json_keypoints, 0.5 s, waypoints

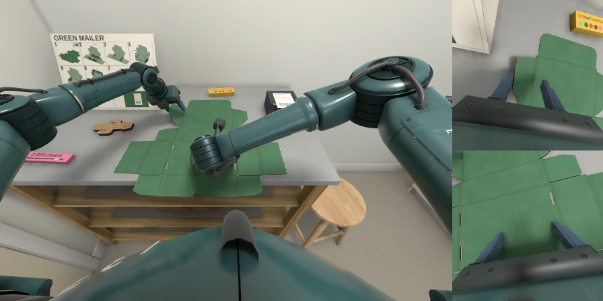R 453 58 18, 60 3 -80, 5 -100 0, 100. L 701 247 47, 50 -13 -86, -2 -99 14, 56. Base. Head 3 47. Camera 106 4 435, 68 4 -73, 5 -100 0
{"right": {"points": [381.2, 54.2, 114.3, 450.0, 117.5, 18.1, 455.8, -2.2, 18.1]}, "left": {"points": [640.7, 263.5, 149.7, 699.9, 209.7, 52.4, 701.5, 285.2, 41.6]}, "base": [0.0, 0.0, 0.000], "head": [0.052, 0.821]}

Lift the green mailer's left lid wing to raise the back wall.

{"right": {"points": [383.2, 54.5, 99.7, 448.9, 117.8, 1.4, 454.9, -2.0, 1.4]}, "left": {"points": [645.0, 227.9, 164.9, 706.2, 192.4, 62.4, 703.8, 258.5, 59.5]}, "base": [0.0, -0.2, 0.000]}
